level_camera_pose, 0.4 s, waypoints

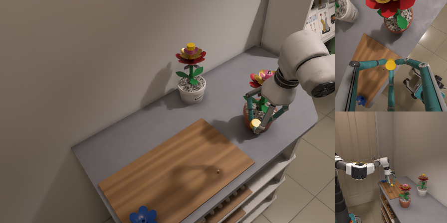R 222 619 534, -14 97 19, 60 23 -77, 26, tips 0 -20 198, 15 9 198, -17 10 198. Base. Camera 1593, -6 71 70, 100 8 0
R555655384486597519560523423026t500500500i500500500m500500500 B500500500

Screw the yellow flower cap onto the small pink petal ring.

R568623412498600503564503423011t500507498i489494496m511494497
